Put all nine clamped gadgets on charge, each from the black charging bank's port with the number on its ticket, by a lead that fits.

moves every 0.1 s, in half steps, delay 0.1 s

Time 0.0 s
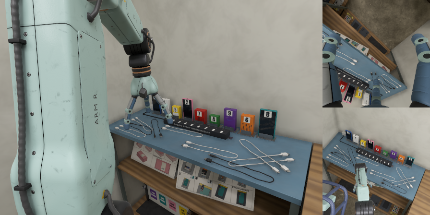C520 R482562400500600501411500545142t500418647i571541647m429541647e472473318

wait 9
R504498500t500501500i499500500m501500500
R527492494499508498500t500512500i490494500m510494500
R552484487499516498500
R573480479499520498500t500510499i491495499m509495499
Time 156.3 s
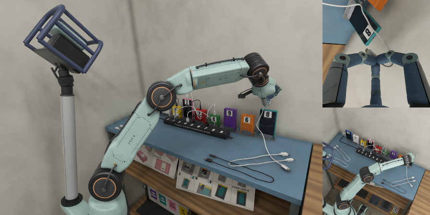C520 R614575453553567552537427557002t500492631i509503633m491503633e497550411

R531520534520504503500
R522516529514502503500
R512510516508500500500
R504504504
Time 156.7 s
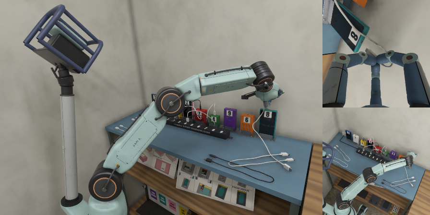C520 R620579459552561559540421547002t500492631i509503633m491503633e502554412

hold
hold
hold
hold
hold
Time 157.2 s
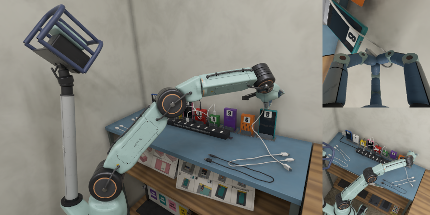C520 R620579460553560560539420546002t500492631i509503633m491503633e502554412

R497504500
R494510500500502500500
R492512500
R492514497500502500500
R493514498
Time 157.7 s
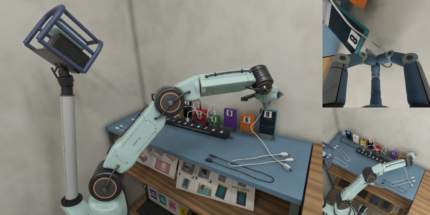C520 R619581460553560560540420545002t500492631i509503633m491503633e500552412

R494512500
R500508500
R504506501
R508506503
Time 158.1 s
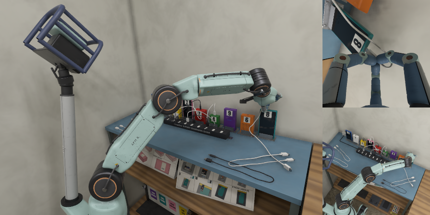C520 R618583459553560559540420545002t500492631i509503633m491503633e499552413

R508504503
R504506501
R500508500i496499497m504499497
R497510500
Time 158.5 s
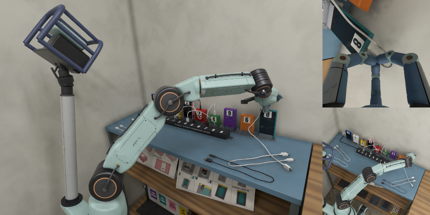C520 R619584460553560559540420545002t500493631i509504633m491504633e500553413

R497512500i495498497m505498497
hold
R501510501
hold
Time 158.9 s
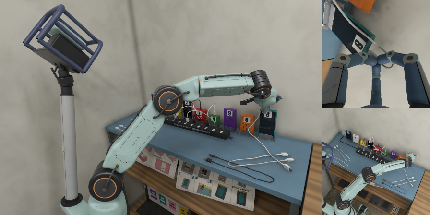C520 R619585460554560560540420545002t500493631i509505633m491505633e500552413

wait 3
R501502501500500500500
hold
Rm506497497
R500502500
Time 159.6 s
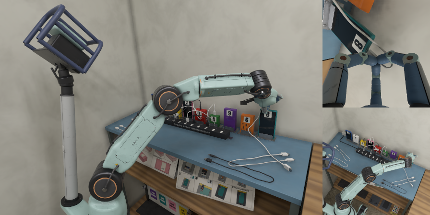C520 R619585460554560560539420545002t500493631i509504633m491504633e499552413

hold
hold
R501506501i494498496
R500512503
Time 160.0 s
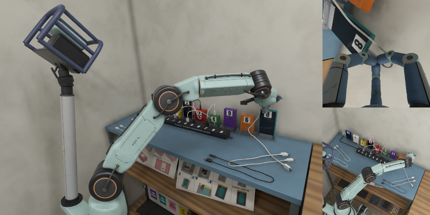C520 R619585460554560560539420545002t500493631i509504633m492504633e499552413

R500512503499502501500
hold
hold
hold
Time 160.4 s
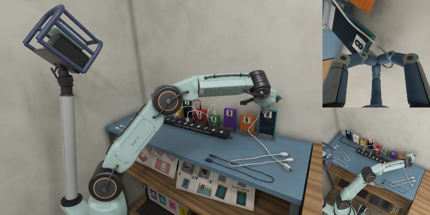C520 R619585460554560559540420545002t500493631i509505633m491505633e499552413

hold
hold
R501502501500500500500
hold
hold
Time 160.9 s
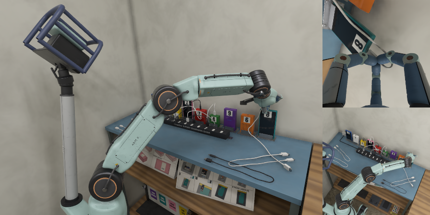C520 R619585460555560559540420545002t500493631i509504633m491504633e499552413

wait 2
R501508501
R500512503500500503500
R500512503
hold
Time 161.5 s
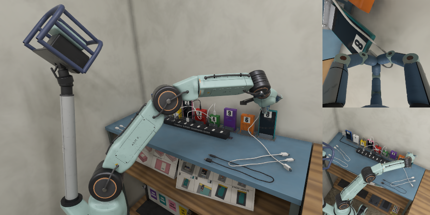C520 R619585460554560559540420545002t500493631i509505633m491505633e499552413

hold
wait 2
R501502501500500500500
hold
hold
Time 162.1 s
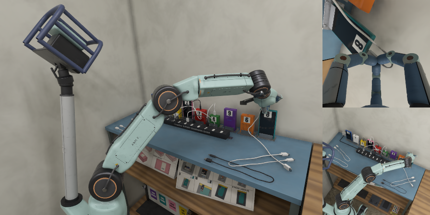C520 R619585460555560559540420545002t500493631i509504633m491504633e499552413

Rt500501500
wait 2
R501506501
R500510503
R500512503500498503500
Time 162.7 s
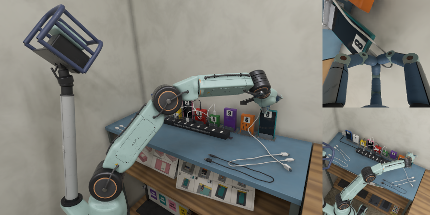C520 R619585460555560559540420545002t500493631i509505633m491505633e499551413

Ri494497496
hold
hold
hold
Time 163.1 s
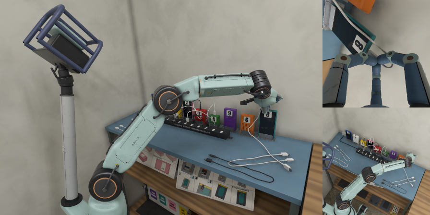C520 R619585460554560559540420545002t500494631i509505633m491505633e499552413

R501514501t500502499i493496495m507496495
R501520501t500504497i489494492m511493492
R503520503t500506496i487492490m513492490
Ri486492489
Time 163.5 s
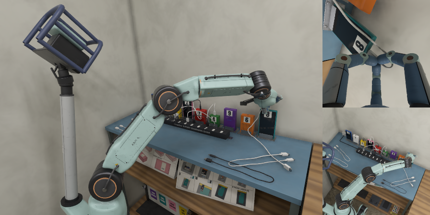C520 R619586460554560559540420545001t500495630i509505633m491505632e499552413

Rm514492490
R501502501500500500500
hold
Rt500505496
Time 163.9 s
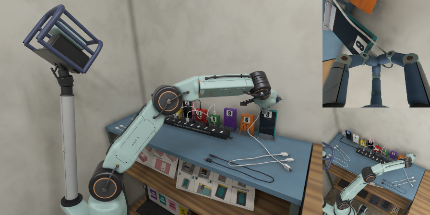C520 R619586460554560559540420545001t500495630i509505633m491505633e499552413

hold
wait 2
R501514501
R501524504
R501528504500500503500
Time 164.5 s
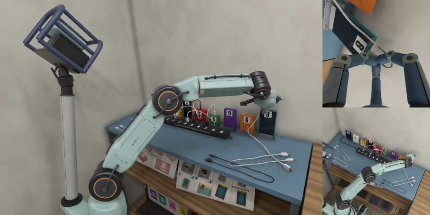C520 R619586460555559559539420545001t500495630i509505633m491505633e499551413

R501532504t500505496
hold
hold
R506522506
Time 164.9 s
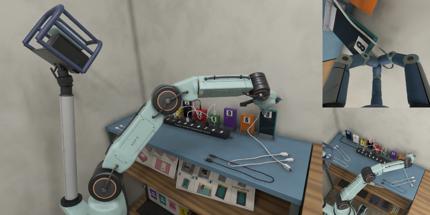C520 R619587459555559559539419544001t500497629i508507633m491507633e499551413

R506514506
R503508506
R503502506
R501500504
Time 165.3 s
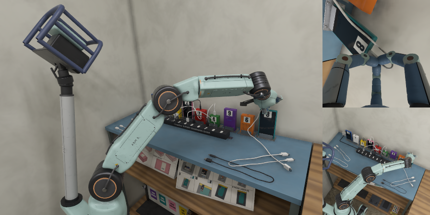C520 R619586460554560559540420544001t500496630i508506633m491506632e499552413

R501500504
hold
hold
R497494500
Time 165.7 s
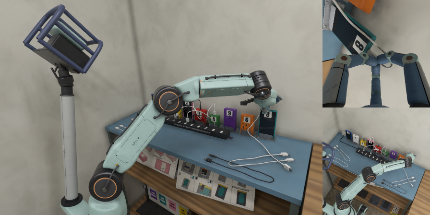C520 R619586460554560559540420545000t500495630i508504633m491504633e500552413

R493484496t500502498i491495492m510495492
R482472481t500496501i499500497m502500497
R468464464t500491502i505504500m496504500
R456462448496498496500i506504501m494504501
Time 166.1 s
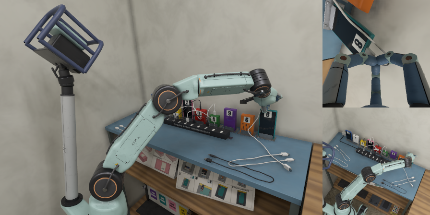C520 R618583458554560559540420545000t500493630i507504631m493503632e498550412

R450464440487496493500
R447472440471490484500
R449484441457482475500i501501500m499501500
R454496450448476472500
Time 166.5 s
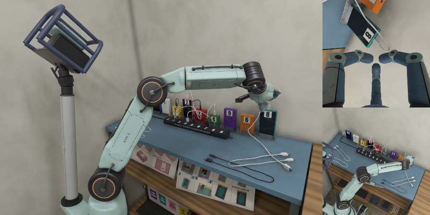C520 R607576446556562555533423554013t500485633i513507632m487507633e486541410

R463506456445472475500
R475518460447470479500
R486530466448470481500
R496540476448466484500
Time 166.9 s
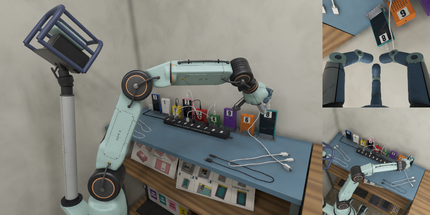C520 R599577436559570541506446584014t500485633i513508632m487508633e476535410

R505542485449464485500
R510544487451462486500
R510542490451462486500
R509540492451460489500
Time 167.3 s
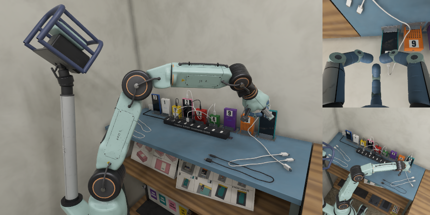C520 R600587431559576527473487595014t500485633i513508632m487508633e477536411

R511542492451458489500
R511544492452458491500
R510542490453460492500
R510544490453458492500
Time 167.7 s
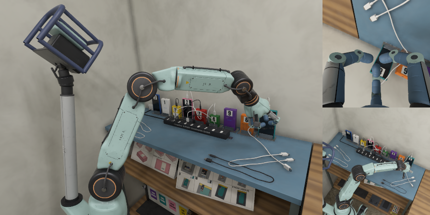C520 R602595429558580518448519583014t500485633i513508632m487508633e480537412

R513546490455456494500
R514546489455456496500
R514548489455458496500
R514550486456458498500
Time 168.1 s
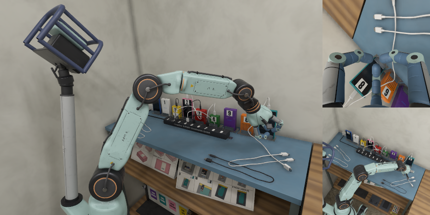C520 R605606426557582507425548546014t500485633i513508632m487508633e485541414

R516550485459462501500
R519546482465468501500
R519542482473474501500
R513526487484484501500
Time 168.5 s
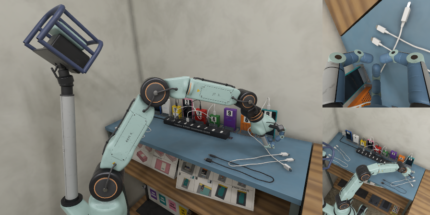C520 R608615423556583500418555513014t500485633i513508632m487508633e489544414

R504510496494494500500
R500500500
hold
R503502500
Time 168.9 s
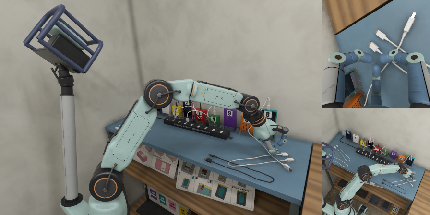C520 R610619421556583498417556503014t500485633i513508632m487508633e491546414

R508512500500502500500
R517522500500504500500
R525530500500504500500
R527532502500504500500
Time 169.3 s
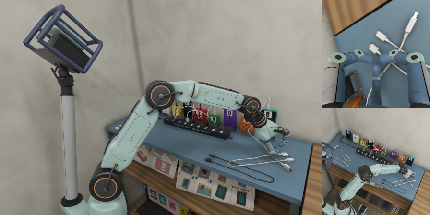C520 R613622421556583497417556504014t500485633i513508632m487508633e495549415

R518528502500504500500
R508522500
R503514500
R500512500
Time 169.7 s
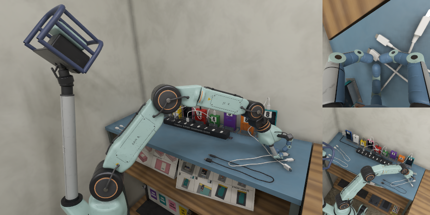C520 R616628421555583496417556506014t500485633i513508632m487508633e499552415

hold
hold
hold
R500502500
R500504500
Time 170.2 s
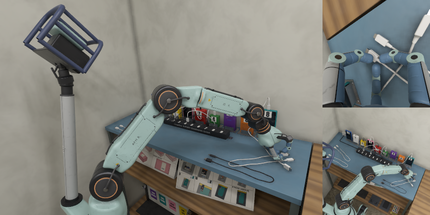C520 R616629421556583496417556506014t500485633i513508632m487507632e499552415

R500506500
R500500500
hold
hold
hold
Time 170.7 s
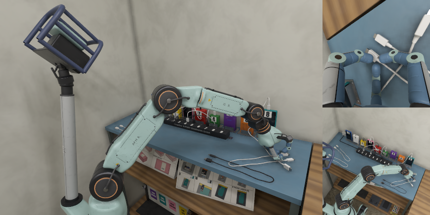C520 R616629421556583496417556506014t500485633i513508632m487507632e499552415

Rm499501501
hold
Rt500505500i496498500m504498500
R501506499
R500512497t500505500i496498500m505498500
R500512497t500505500i496498500m504498500
R501512499t500500499i499500499m501501499
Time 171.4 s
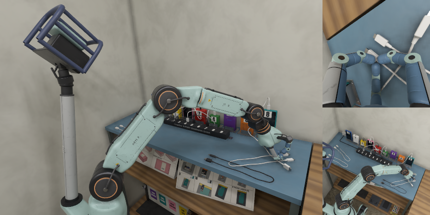C520 R616629421556583496417556506006t500489633i510505633m489505633e499552415

Rt500502498i497499497m504499497
Rt500503497i496498496m505499496
Ri496499497
Rt500502499i496499498m505500498
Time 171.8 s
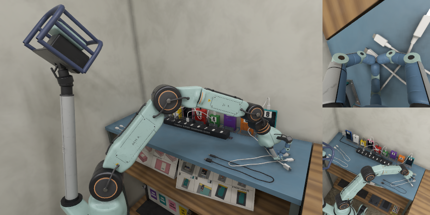C520 R616629421556583496417556506005t500491631i510504632m490504632e499552415

Rt500501500
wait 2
Rm504500498
R504506499
R504500499
R501494499
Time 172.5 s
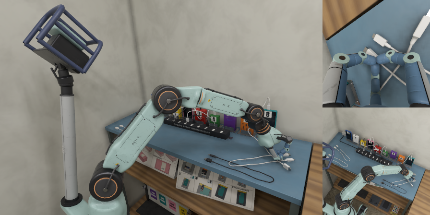C520 R616629421555583496417556506003t500492631i510503631m490503631e499552415

R500486500t500501500
R500476500
R501470501i496499498m504499498
R501466501t500501500
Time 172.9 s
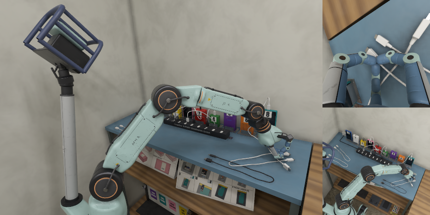C520 R616626421555583496417556506002t500492631i509504631m491504631e498551415

R500470500
R500480500
hold
hold
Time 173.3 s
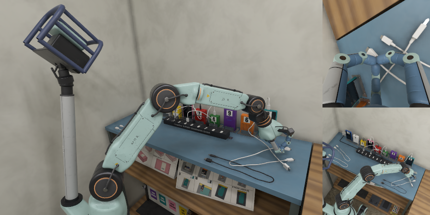C520 R616620421556583496417556506002t500492631i509504632m491504631e497550415

hold
R500478500503504497500
R496456501507508496500
R476448515520516498500
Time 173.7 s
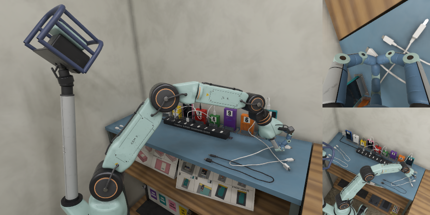C520 R616616421557582496418557510002t500492631i509504632m491504631e495549414

R453454529533526499500
R437468539538534502500
R431480544544540508500
R434488544545542509500
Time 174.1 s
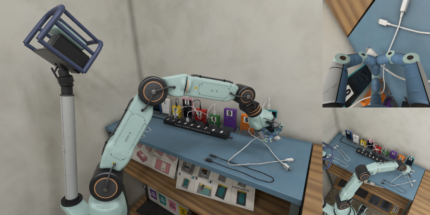C520 R603608429556583505424548544002t500492631i509504632m491504631e484541415

R438490540545542509500
R441492537545540512500
R443492536546540514500
R444492534545542515500
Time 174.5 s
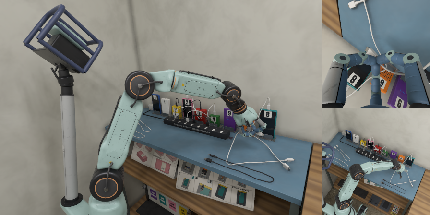C520 R592607437553583516438526574002t500492631i509504632m491504631e476536415

R446492533542542515500
R447492534544542516500
R449492533542540518500
R447492534542540518500
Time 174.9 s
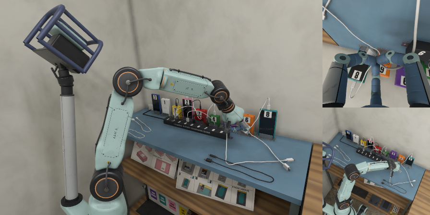C520 R579605445551582527468488594002t500492631i509504632m491504631e465531414

R446492536542540521500
R444492537542542523500
R447494540542540523500
R455500552541536525500
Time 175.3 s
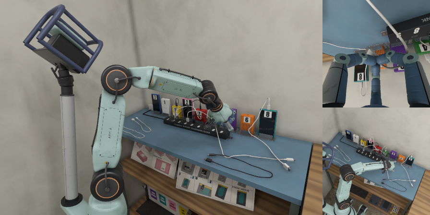C520 R568603453549579536497460592002t500492631i509504632m491504631e458529413

R466506560541534528500
R495516561536530526500
R517522555532526525500
R530524549527522522500
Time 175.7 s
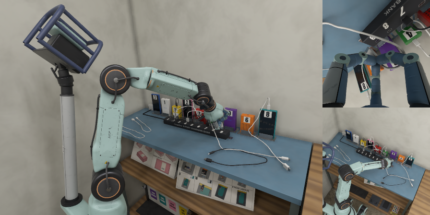C520 R564606467544576548531437571002t500492631i509504632m491504631e459530414

R533522540520520517500
R531518534515516513500
R525516529513510510500
R514508517
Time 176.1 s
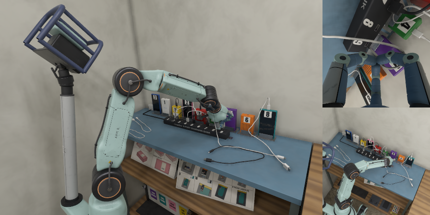C520 R571610475541575552546433558002t500492631i509504632m491504631e468533417

R504502504503502500500
hold
hold
hold
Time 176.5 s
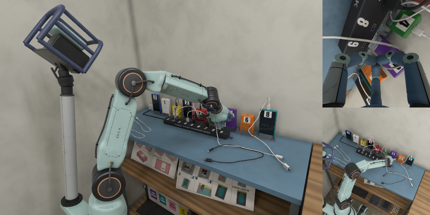C520 R571611475542574553547433557002t500492631i509504632m491504631e468534417

hold
hold
R497502500501500501500
R496506499503500503500
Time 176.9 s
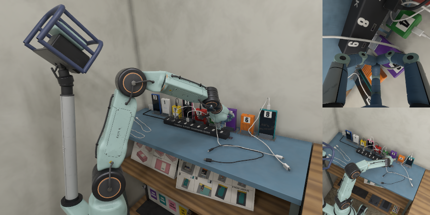C520 R571611475541574553547433557002t500492631i509504632m491504631e468533417

R493508498503502503500
R494508497503502503500
R499506499
R504508501
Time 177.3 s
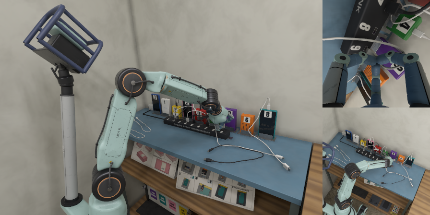C520 R570612475540574554549432555002t500492631i509504632m491504631e468533417

R507508502
R507506502
R504504501t500501500
R500508500
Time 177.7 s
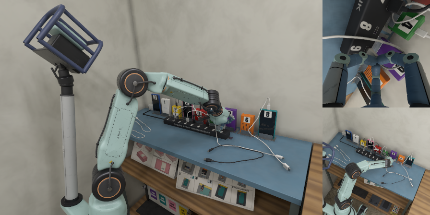C520 R571613475540574554549432555002t500493631i509504632m491504632e470534418

R497510500
R497512500
hold
R499510501
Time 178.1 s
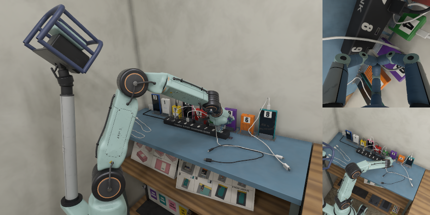C520 R571614475541573554549432555002t500493631i508505632m491505632e470534418

hold
hold
R500512503t500503498i493495495m508495495
R500516503t500506496i488492491m512492491
